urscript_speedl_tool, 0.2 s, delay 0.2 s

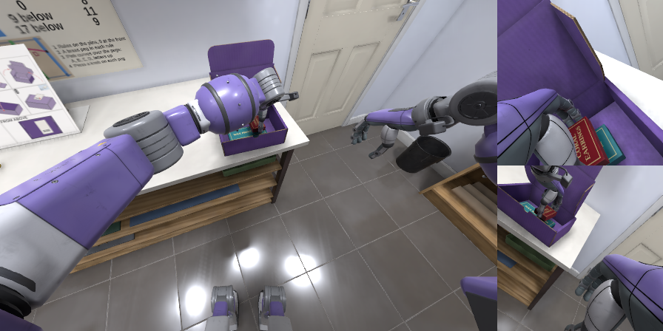R 320 350 299, 3 100 -8, -34 9 94, 44, tips 15 17 124, 21 76 126, 4 76 125, -13 77 122. L 30 426 484, 0 100 -1, 28 -1 -96, 65, tips 16 -6 124, 24 -86 125, 6 -86 125, -10 -43 56. Base. Head 0 56. Camera 492, 0 83 56, 100 0 0

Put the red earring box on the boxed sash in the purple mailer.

speedl(in_tool([0.000, 0.000, 0.000, 0.00, 0.00, 0.00]), a=5) # right
rq_move(136) # right
set_thumb([0.000, 0.000, 0.000]) # right
set_index([0.000, 0.000, 0.000]) # right
set_middle([0.000, 0.000, 0.000]) # right
set_ring([0.000, 0.000, 0.000]) # right
speedl(in_tool([0.002, 0.005, 0.011, 0.00, 0.00, 0.00]), a=5) # left
rq_move(123) # left
set_thumb([0.000, 0.000, 0.000]) # left
set_index([0.000, 0.000, 0.000]) # left
set_middle([0.000, 0.000, 0.000]) # left
set_ring([0.000, 0.000, 0.000]) # left
set_base([0.000, 0.000, 0.00])
set_head([0.00, 0.00])
